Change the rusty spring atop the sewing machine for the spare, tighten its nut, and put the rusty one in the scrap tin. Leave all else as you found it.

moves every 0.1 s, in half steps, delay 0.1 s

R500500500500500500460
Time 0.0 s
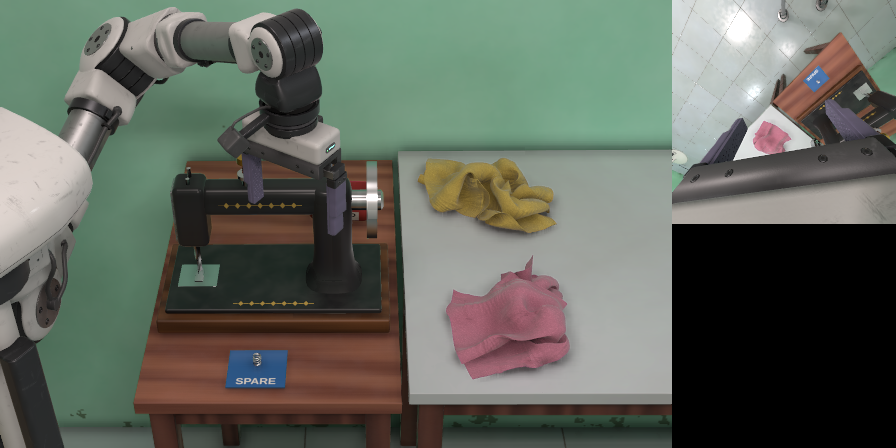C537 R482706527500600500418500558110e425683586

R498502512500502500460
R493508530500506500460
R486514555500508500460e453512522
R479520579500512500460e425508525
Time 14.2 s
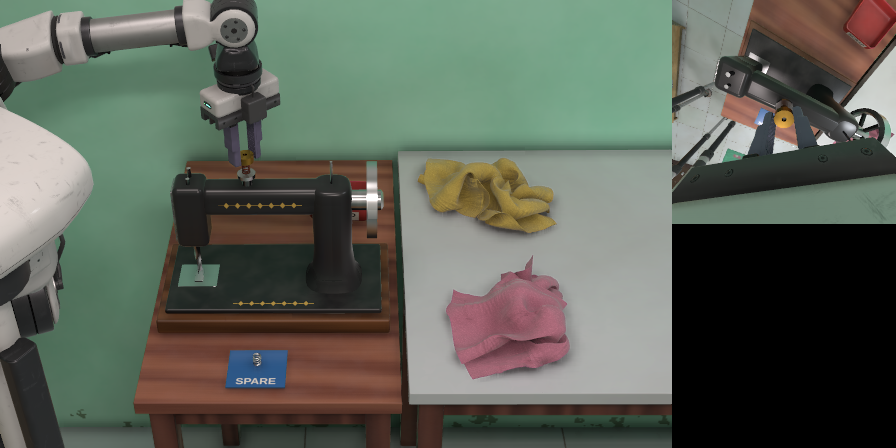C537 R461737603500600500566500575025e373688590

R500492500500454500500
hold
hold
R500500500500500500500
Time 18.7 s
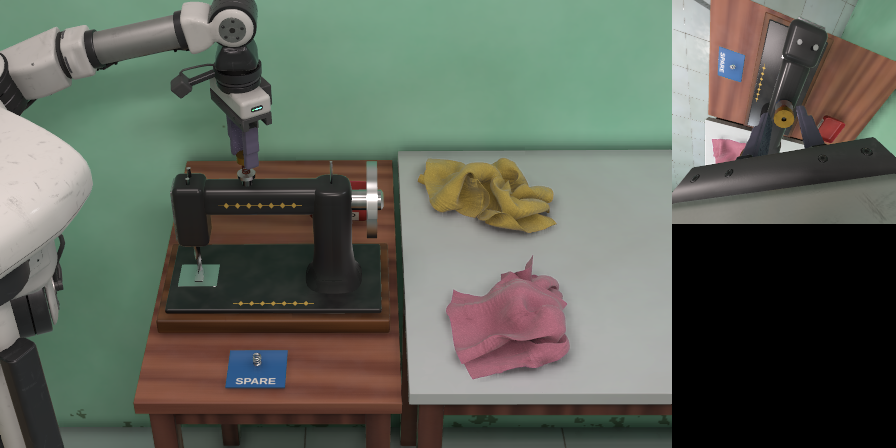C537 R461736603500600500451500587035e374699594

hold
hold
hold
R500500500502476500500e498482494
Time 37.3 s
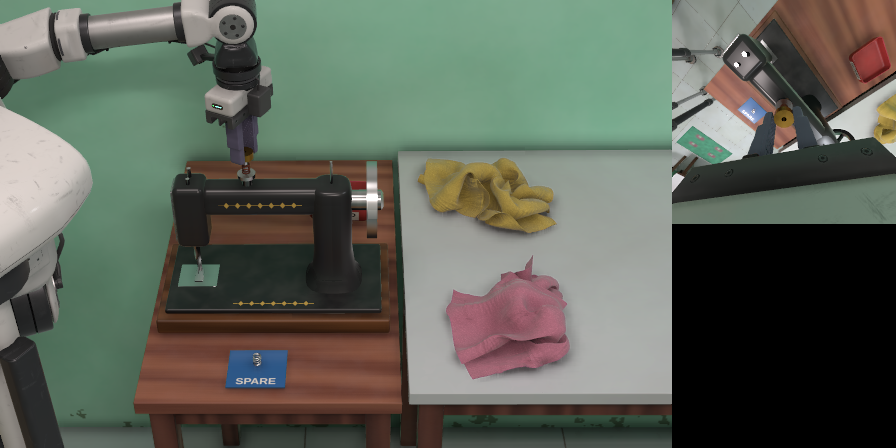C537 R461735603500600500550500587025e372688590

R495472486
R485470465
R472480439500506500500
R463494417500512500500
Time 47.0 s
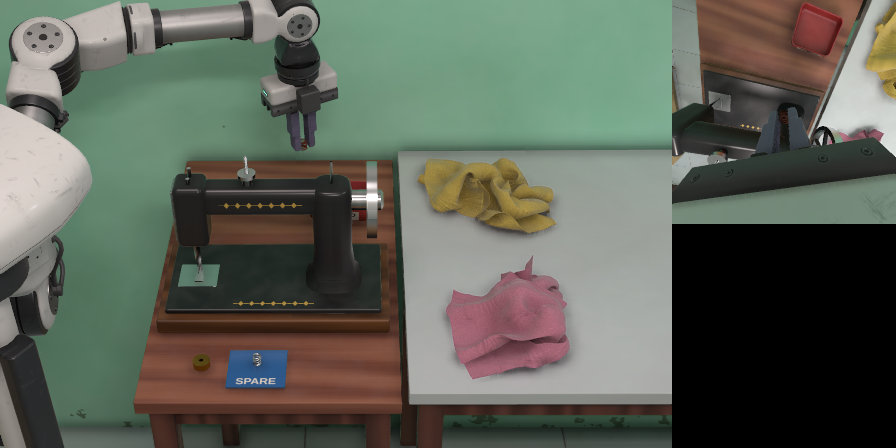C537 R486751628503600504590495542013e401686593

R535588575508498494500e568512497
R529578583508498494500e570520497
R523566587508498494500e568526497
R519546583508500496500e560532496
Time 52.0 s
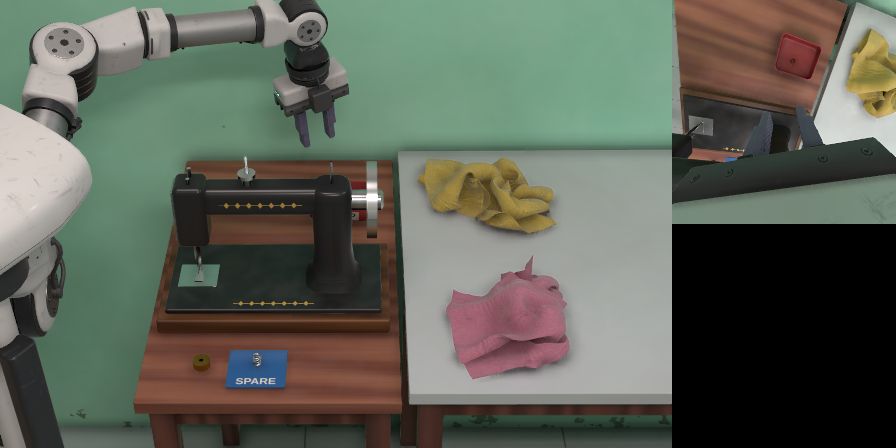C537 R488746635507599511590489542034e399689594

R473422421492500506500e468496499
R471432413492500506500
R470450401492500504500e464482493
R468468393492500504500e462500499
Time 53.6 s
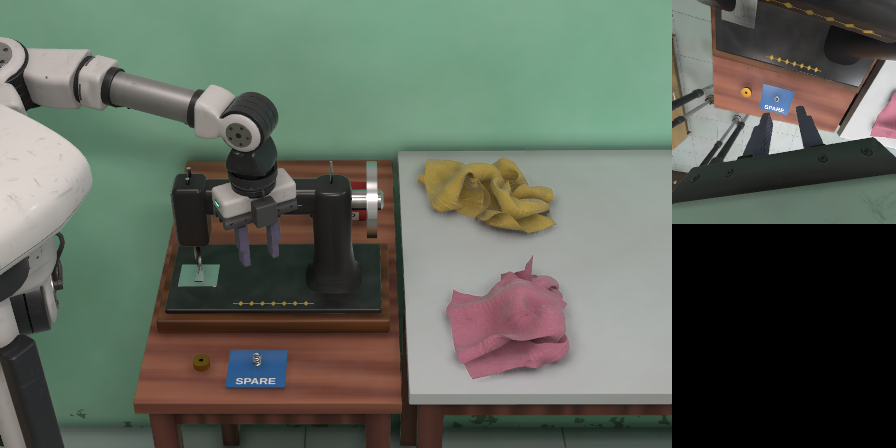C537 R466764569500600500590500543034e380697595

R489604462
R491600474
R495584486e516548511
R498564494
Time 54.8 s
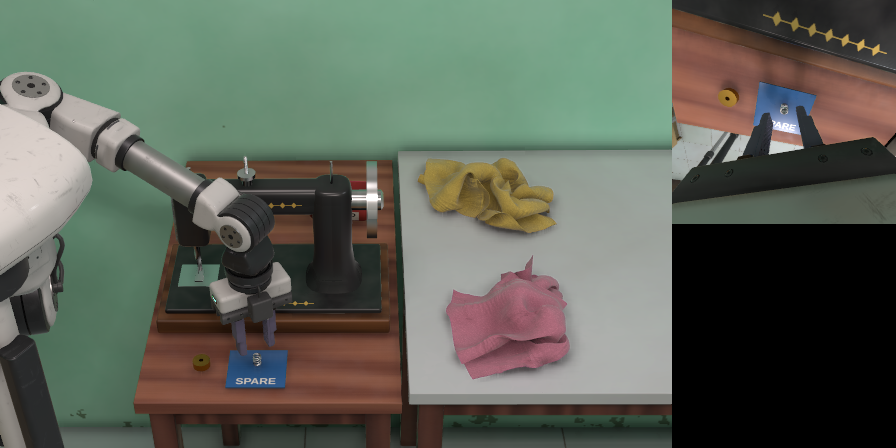C537 R464794561500600500590500543034e385710599

R500534498
R500538498
R500526500
R500514500
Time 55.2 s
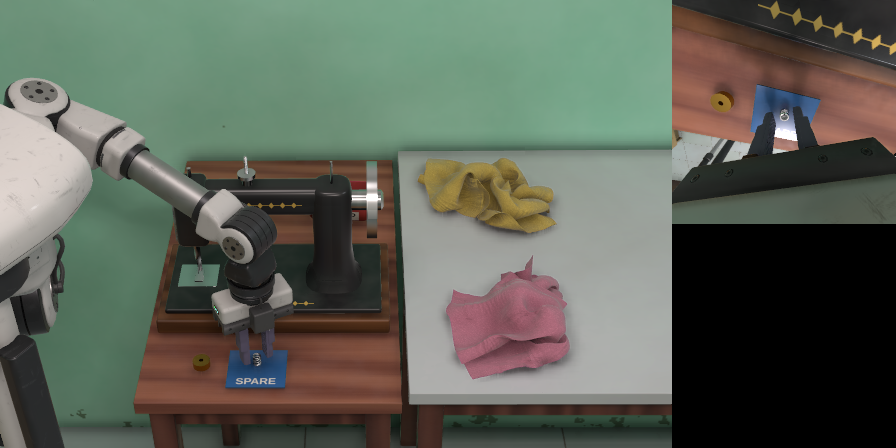C537 R464800561499600500590501543026e387713599

hold
hold
R500500500500500498484
hold
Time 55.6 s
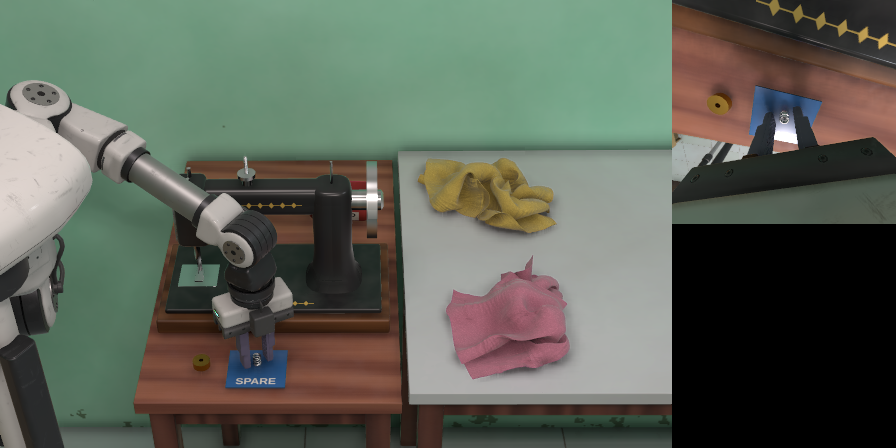C537 R464801561500600500590500543026e387714599

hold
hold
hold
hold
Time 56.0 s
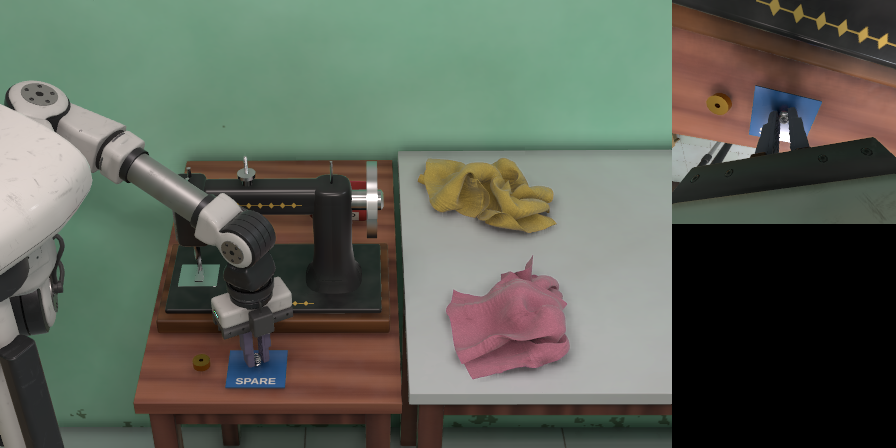C537 R464801561500600500590500543013e387714599

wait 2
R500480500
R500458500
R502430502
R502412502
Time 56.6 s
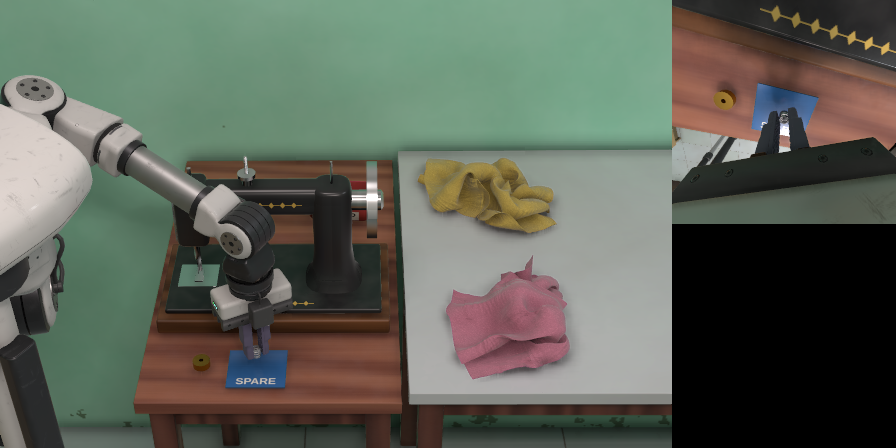C537 R464793561500600500590500543013e385710599

R500394506
R500388512
R499386522
R499386528e473456483
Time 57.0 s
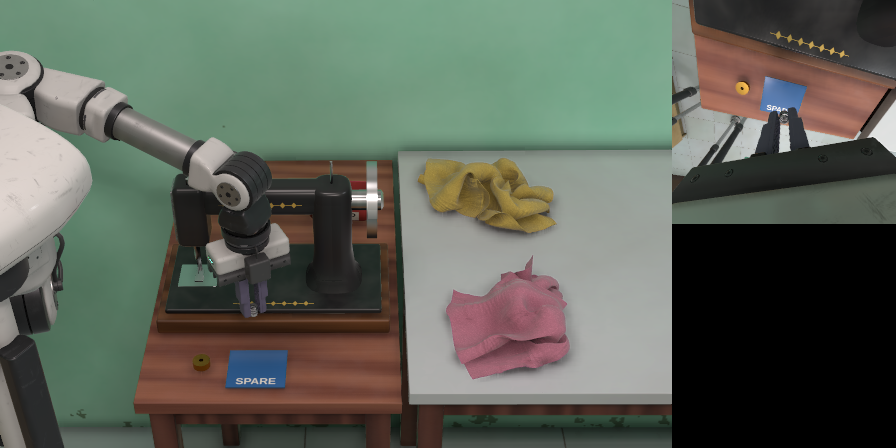C537 R464771564500600500590500543013e380698596

R499388534e475462483
R499388536e479462483
R499388538e483462483
R498390540
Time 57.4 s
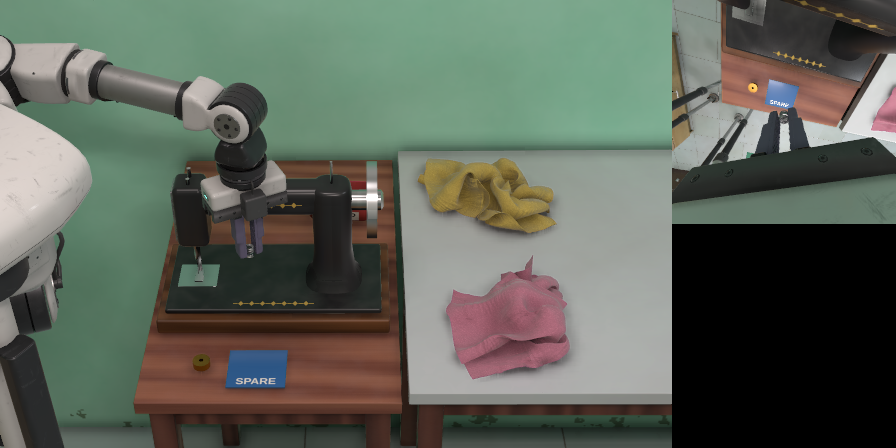C537 R463748570500600500590500543013e376690592

R498398552
R495410568
R492434590
R492460602
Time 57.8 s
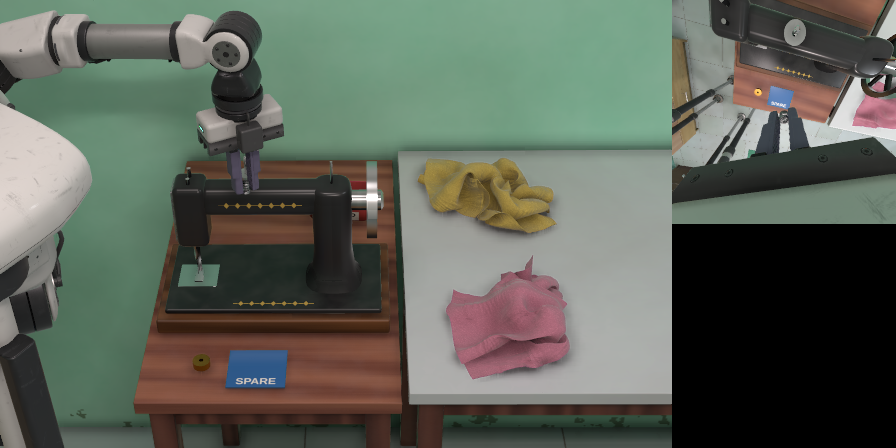C537 R463730583500600499591500542013e373685590

R494484600
R495498586
R496508562e504518508
R496514540
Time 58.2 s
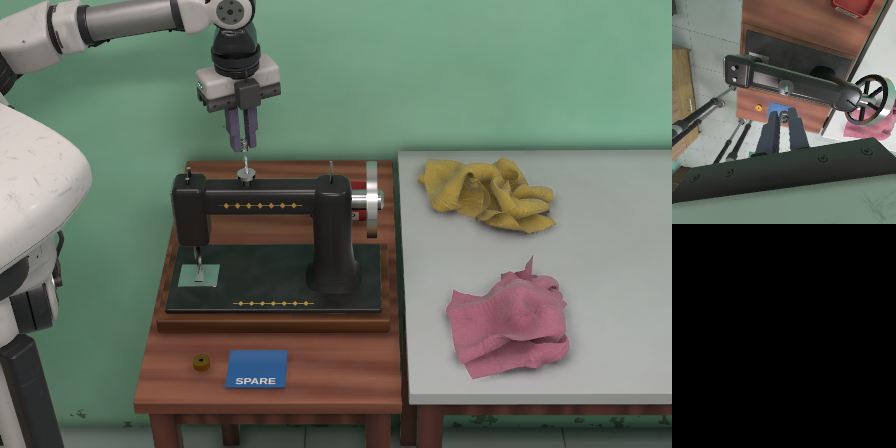C537 R461728601500600499590500543013e373687591

R499516520
R500514508
R500510500
R500508500
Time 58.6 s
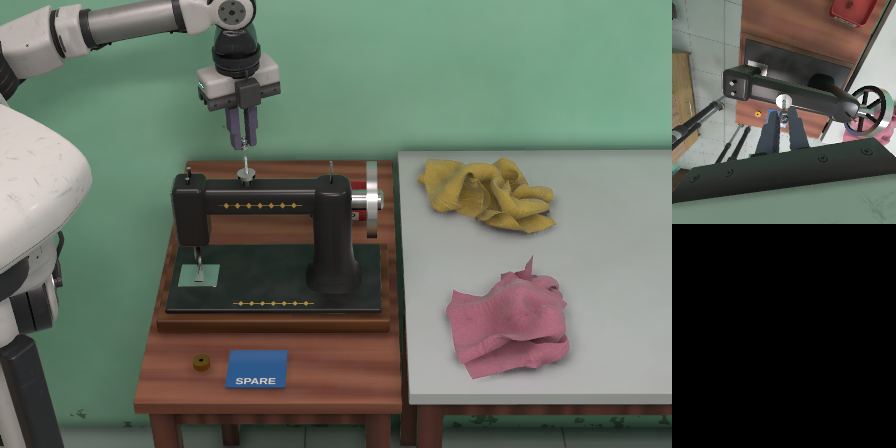C537 R461731603500600499591500543013e373689591

hold
hold
hold
R500508500
R502516498
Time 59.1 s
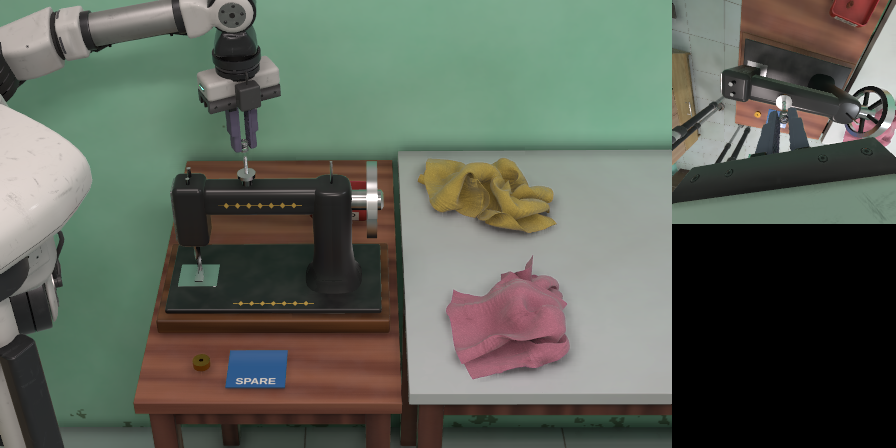C537 R461731603500600499590500543013e373690591

R502524498
R500526500
R500528500
R500530500
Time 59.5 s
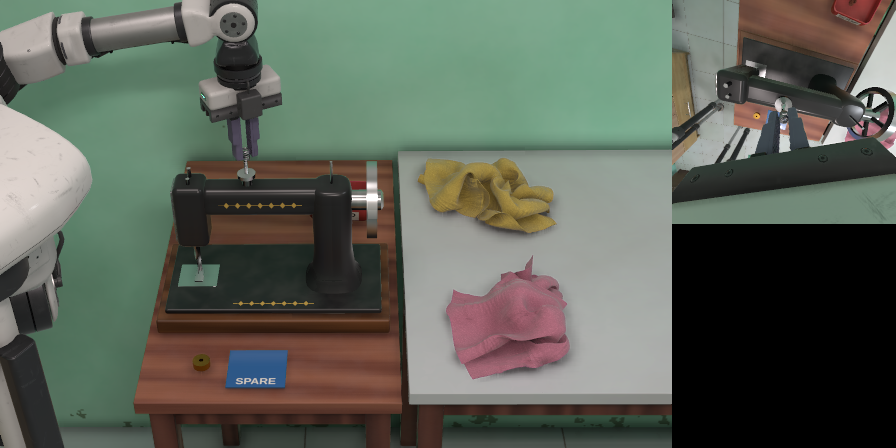C537 R462736603500600499590500543013e373692592

R500526500
R500520500
R500510500
hold
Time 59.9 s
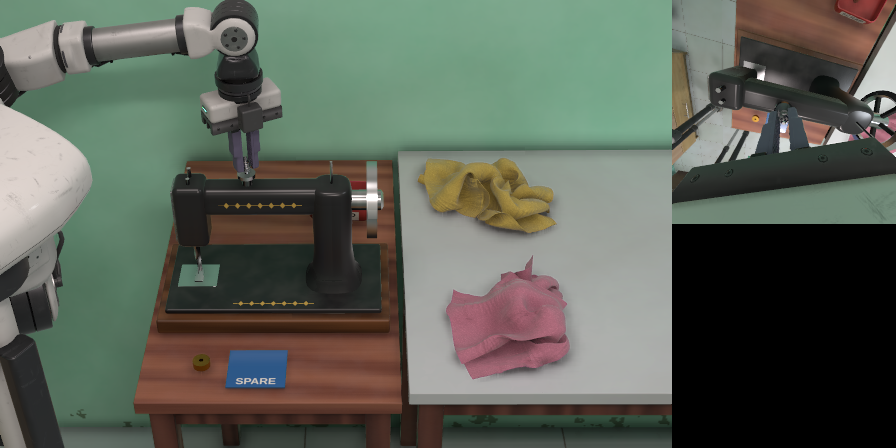C537 R462741603500600499590500543013e373694593

hold
R500500500500500500513
hold
hold
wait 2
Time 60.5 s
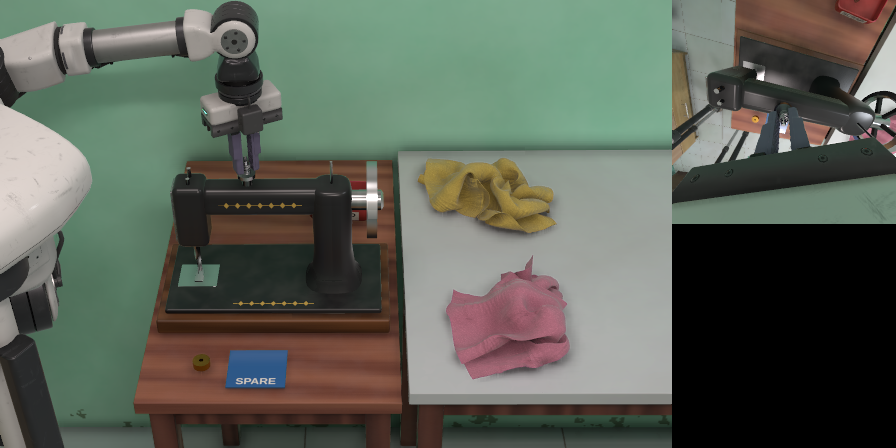C537 R462741603500600499590500543026e372694593

hold
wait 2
R500480500
R496462494
R485454469
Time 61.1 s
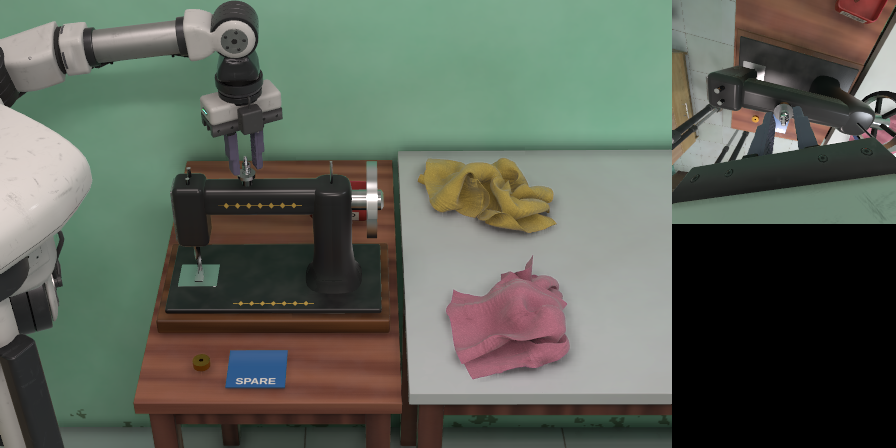C537 R462739603500600499590500543026e373692592

R472464439500500500520
R461484412e459486480
R456508400e455498482
R458538400e457510486
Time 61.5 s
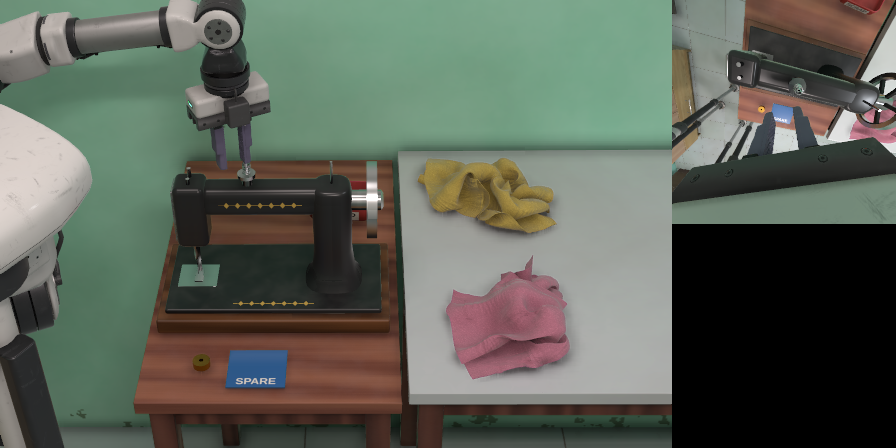C537 R457733593500600500590500543026e367689589

R461562410e462518491
R467584425e470528497
R472598437e478536503
R476604445
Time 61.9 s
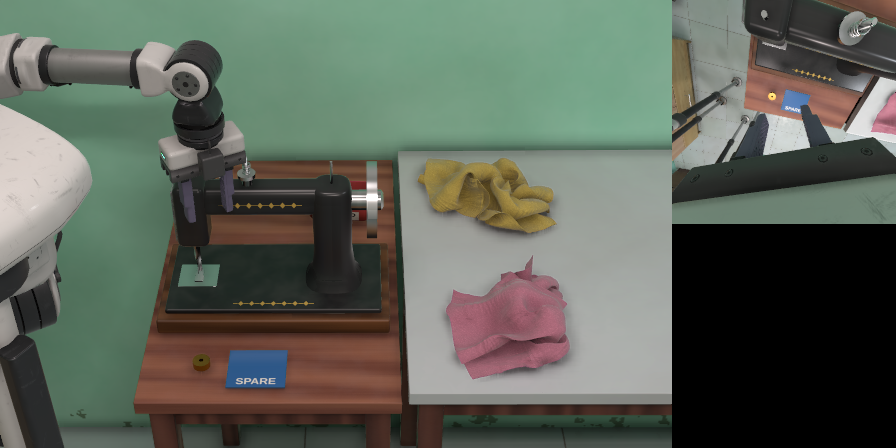C537 R449744574500600500590500543046e359692587

R478606451
R482610457
R485612465
R489612476e511554516
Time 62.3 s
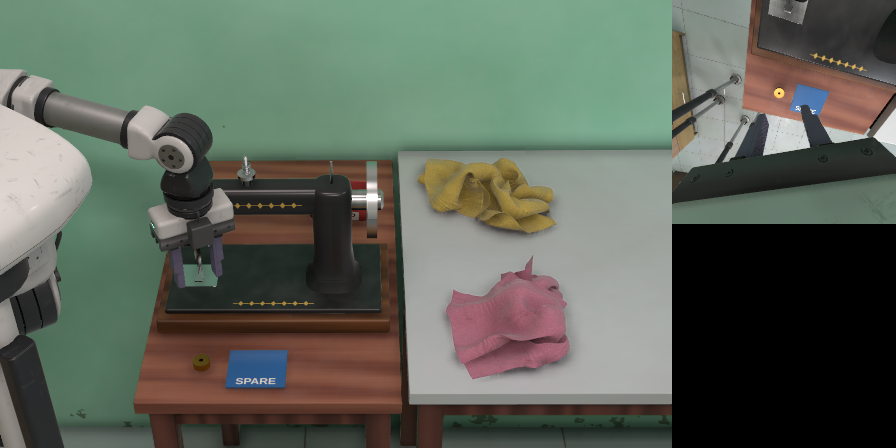C537 R444766564500600500590500543046e358699589

R493608486
R496590494
R498568498
R500544500
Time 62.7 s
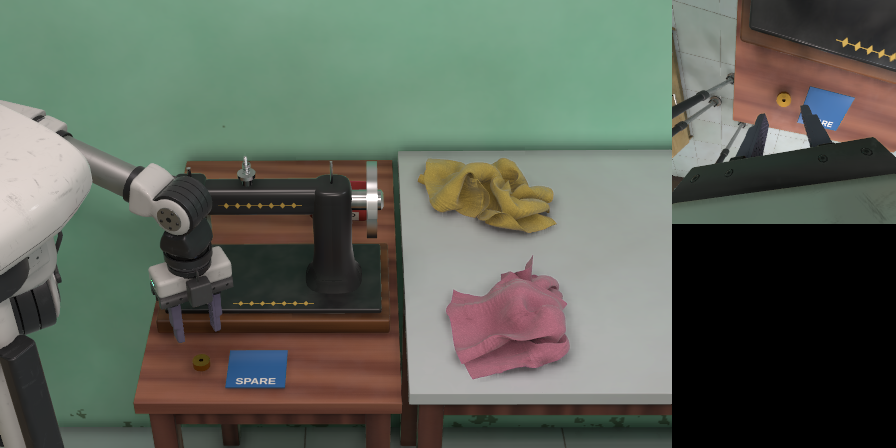C537 R443789561500600500590500543046e360711592

R500530500
R500518500
R500510500
R500504502
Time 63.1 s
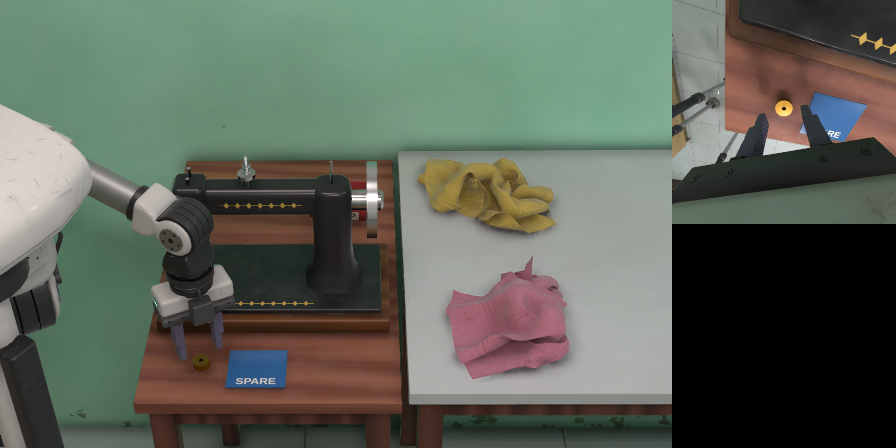C537 R443795561500600500590500543046e361714593

hold
hold
hold
R500516500500500500492
R500532500
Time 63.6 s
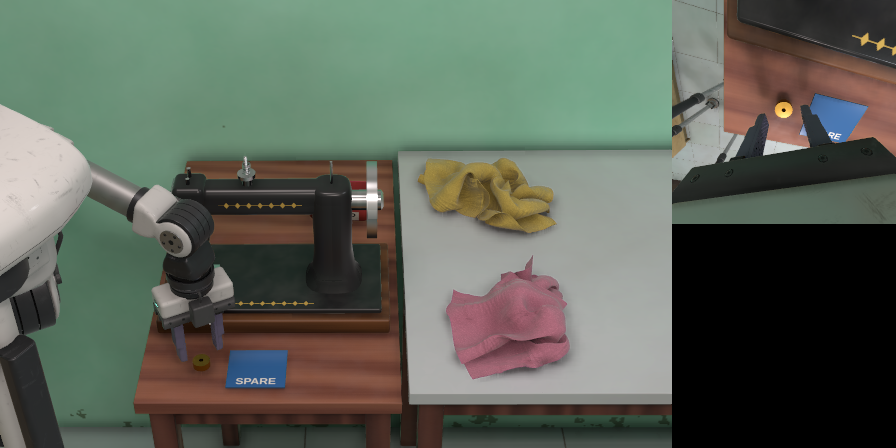C537 R443796561500600500590500543046e361714593

R500536500
R500526500
R500514500
hold
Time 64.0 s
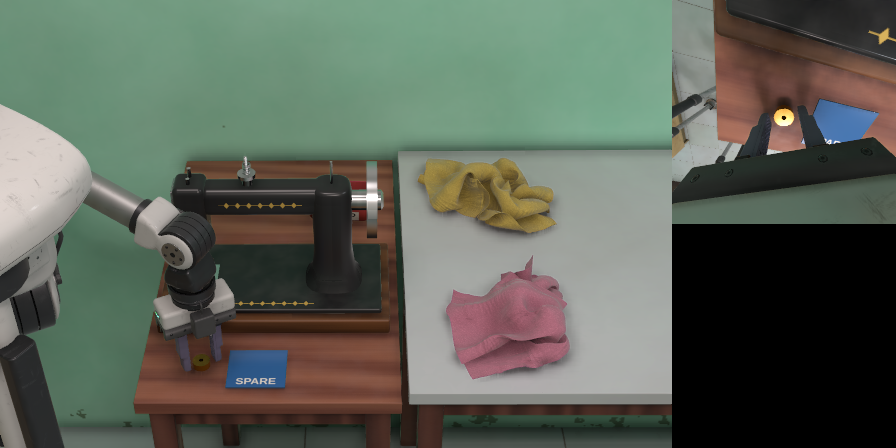C537 R443801561500600500590500543038e362718594

hold
R500500500500502500478
hold
hold
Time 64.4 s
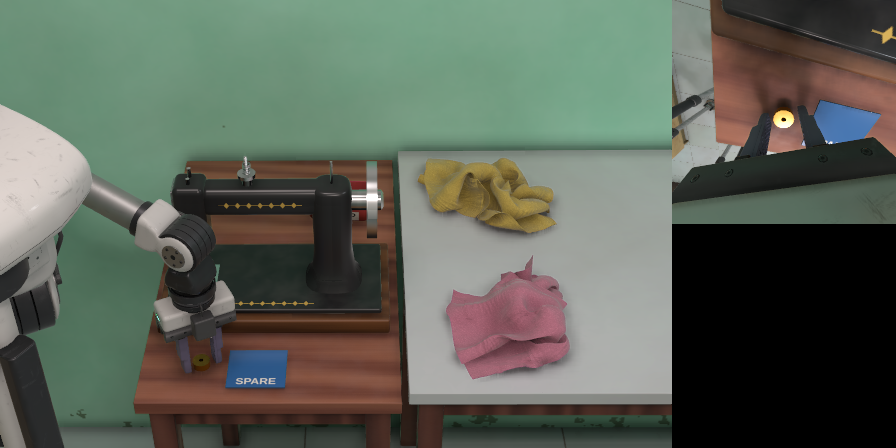C537 R443802561500600500591500542037e362718594

hold
hold
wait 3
R500480500
R500458500
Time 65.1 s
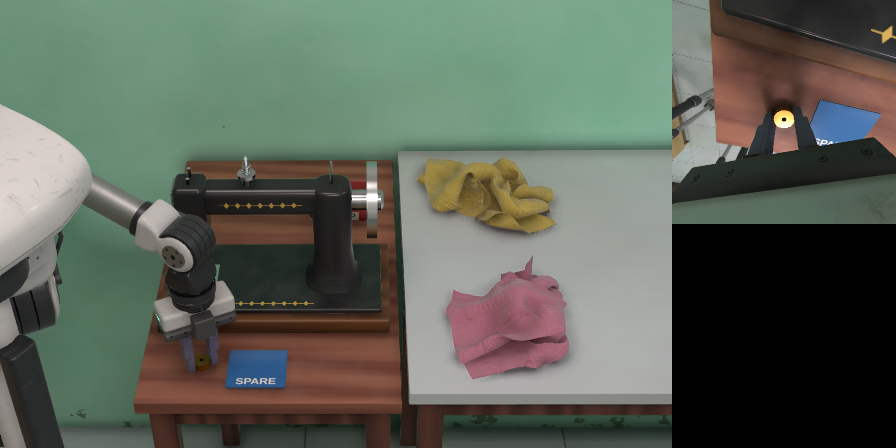C537 R443802561500600500591500542025e362717594

R500428502500498500500
R502408502
R504392508500490500500
R507388514500482500500
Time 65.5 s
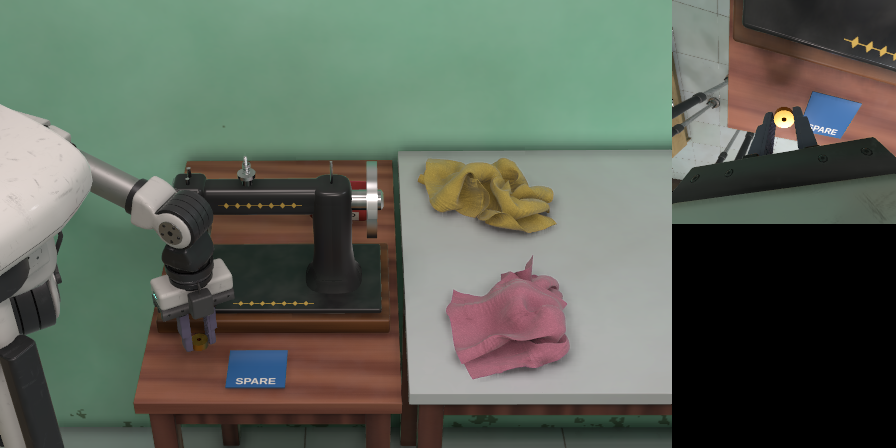C537 R443789561500600500590500543025e360710592

R511386524498476502500
R515388533498474502500e495452486
R517388539500474500500e497456486
R518390541500474500500
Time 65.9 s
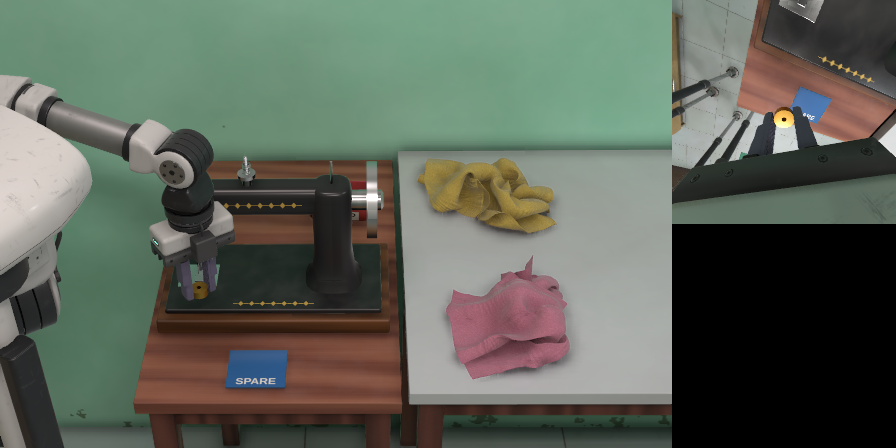C537 R445763567500600499582501557025e358696588

R518390543500472500500
R520392545500472500500
R524398555500472500500
R529410565500474500500
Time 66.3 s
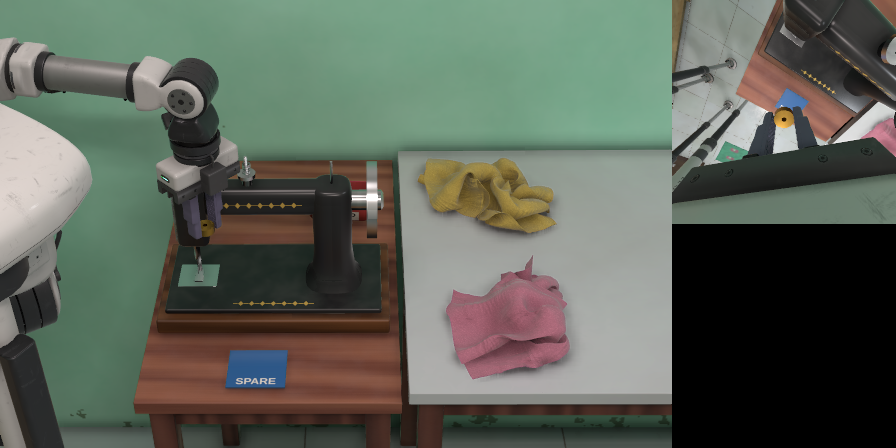C537 R449741575500600499570500572025e360686585

R537436583500474500500e538476503
R540460596500474500500e546488512
R540482594502476500500e547496516
R535496581502482500500
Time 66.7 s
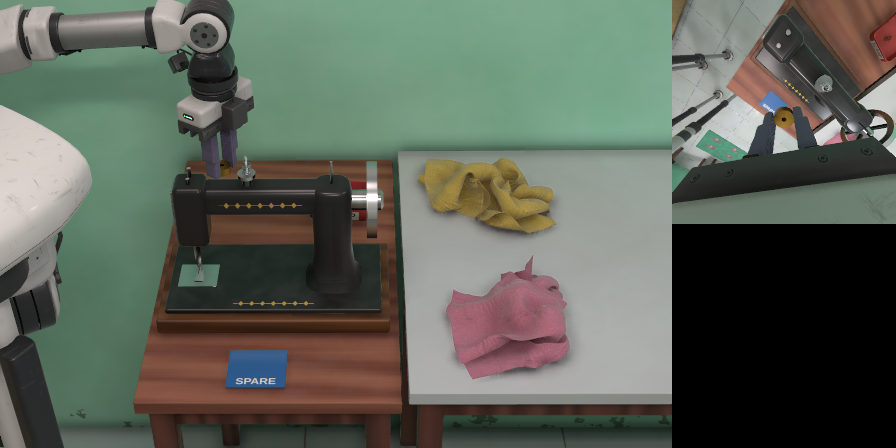C537 R456729592500600498555501583025e368682586

R524508559502490500500
R515514539
R509516518
R504516508
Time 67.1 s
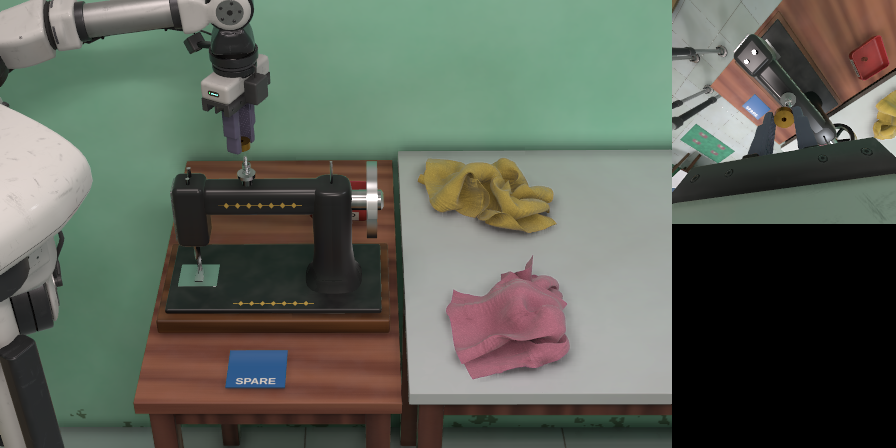C537 R461730602500600499550501587025e372683588

R500510502
R500506500
hold
hold
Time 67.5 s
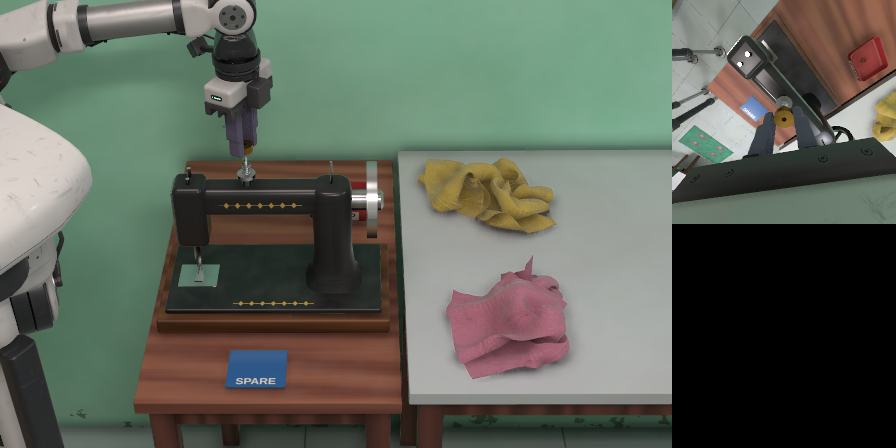C537 R461732603500600499550500587025e373684589

hold
R500502500
R500504500
R500506500
R500508500
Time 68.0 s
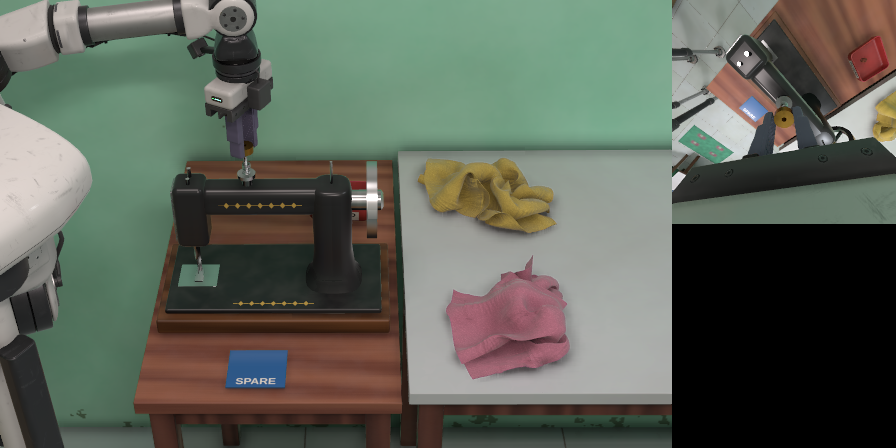C537 R461733603500600499550501587025e373684589

R498512500
R498514500
R500512500
R500512500
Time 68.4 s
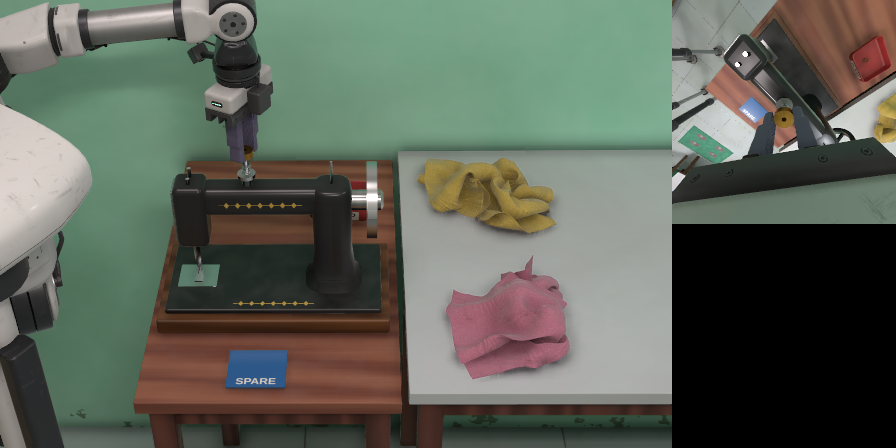C537 R461735603500600499550501587025e372685589

R500508500
R500504500
hold
hold
R500504500500538500500
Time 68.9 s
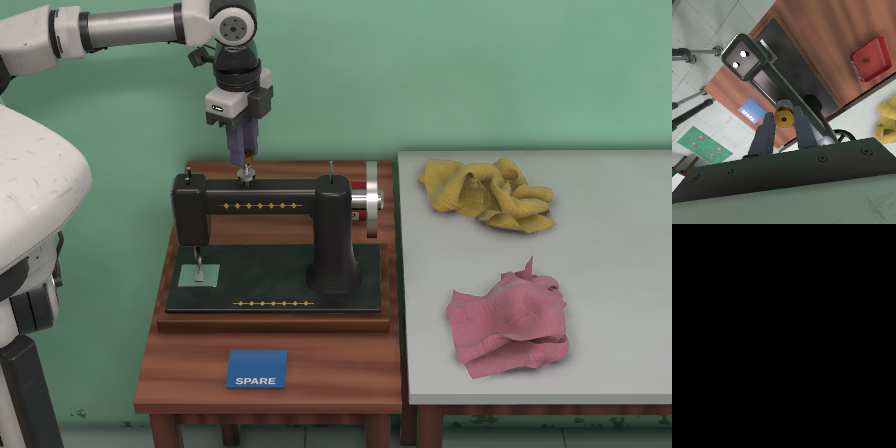C537 R461736603500600500550500587025e372686589

R500504500500578500500
R500504500500606500500
R500504500500614500500e505544518
R500504500500618500500
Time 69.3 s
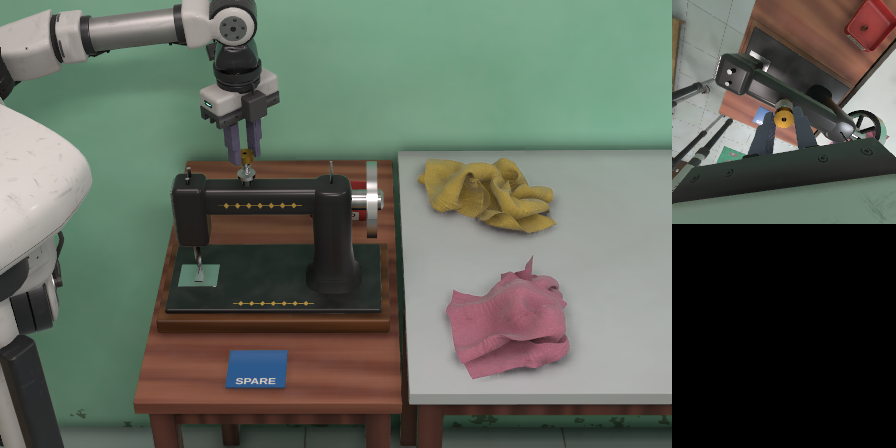C537 R461736603500600500587500549025e373692592

R502504500500620500500
R500504500500620500500e502518506
R500504500498620500500e500508502
R500504500498620500500
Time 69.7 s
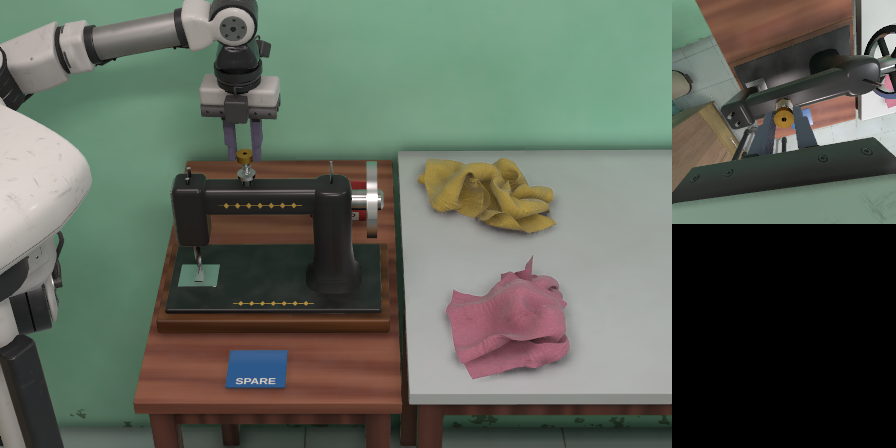C537 R461736603500600500595500469025e374696594

R500504500498620500500e500500500
R500504498500620500500
R500504498498620498500e498494498
R500504498498622500500e498500500
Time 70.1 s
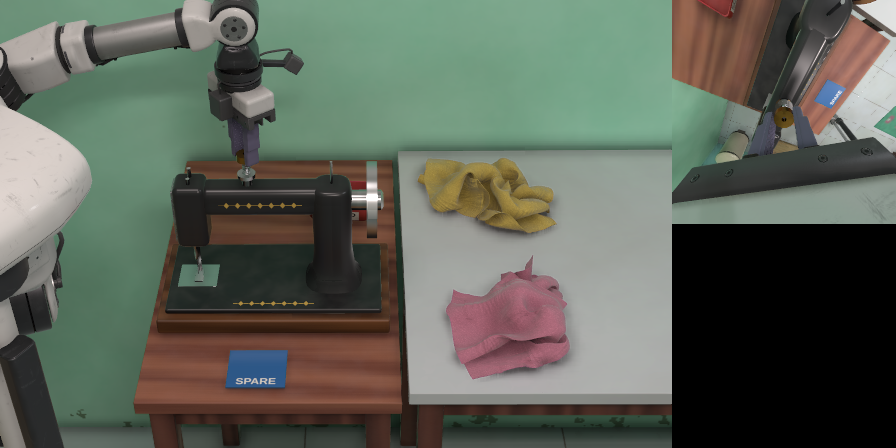C537 R462736603500600500541500409025e374697594

R500504500498622500500
R500504500498620500500e500502500
R500504500498620500500
R500504500498620500500e498494498
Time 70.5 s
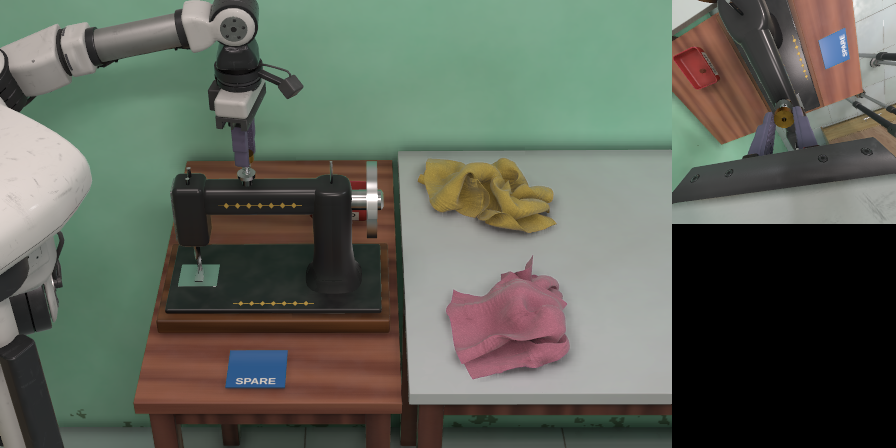C537 R462736603500600500459500409025e374697594

R500504500498620500500e500498500
R500504500498620500500
R500504500498620500500e500502500
R500504500498620500500e500500500
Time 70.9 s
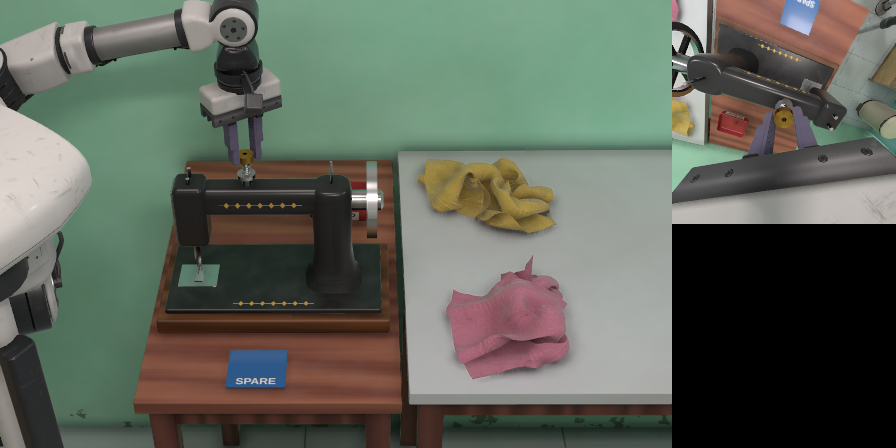C537 R461736603500600500405500469025e374697594

R500504500498620500500e498494498
R500504500498620500500e500498500
R500504500498618500500
R500504500500610500500
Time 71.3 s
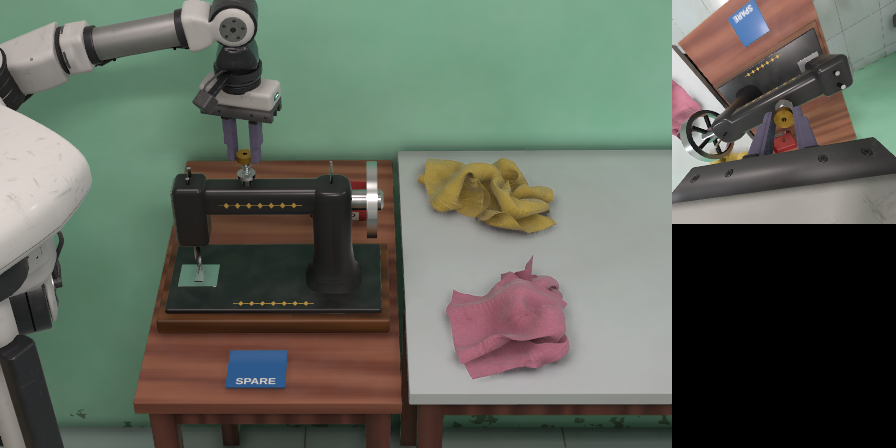C537 R461736603500600500413500549025e374697594

R500504500498594500500
R502504500498558500500
hold
hold
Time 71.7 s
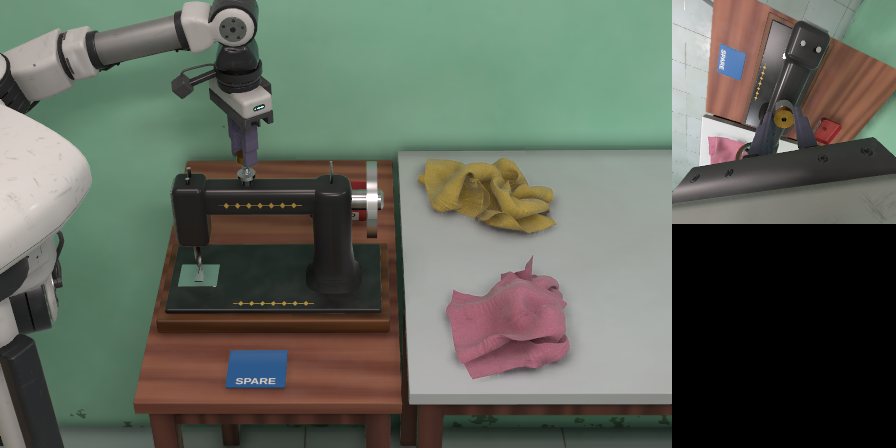C537 R461736603499600500450500587025e375701595

hold
R500500500500500500500
hold
hold
hold
R500500500500500500510
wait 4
